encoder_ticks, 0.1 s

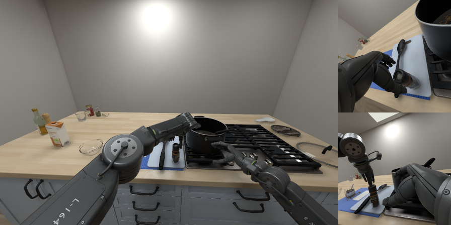R joints 23 51 -19 113 -112 25 -136, 572 -184 188, 36 83 -43, 88 -15 46, 66, tips 13 0 104, 17 79 106, 3 79 105, -11 79 103, -23 80 90. L joints 99 -10 -106 36 72 -80 82, 688 -12 154, 1 -1 -100, -84 -55 -1, 68, tips 12 1 104, 17 -80 106, 4 -80 105, -11 -80 102, -23 -78 90. Torso joints 744. Camera 148 2 543, 93 5 -36, 5 -100 0
2315,2633,1833,3333,772,2331,498,66,13,0,104,17,79,106,3,79,105,-11,79,103,-23,80,90,3179,1939,845,2461,2871,1142,2982,68,12,1,104,17,-80,106,4,-80,105,-11,-80,102,-23,-78,90,744

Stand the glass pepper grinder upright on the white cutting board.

2314,2632,1833,3334,770,2331,499,66,13,0,104,17,79,106,4,79,105,-11,79,102,-23,80,90,3261,2062,840,2737,2839,1133,3155,70,12,2,104,17,-81,105,4,-81,105,-10,-81,102,-23,-79,90,744
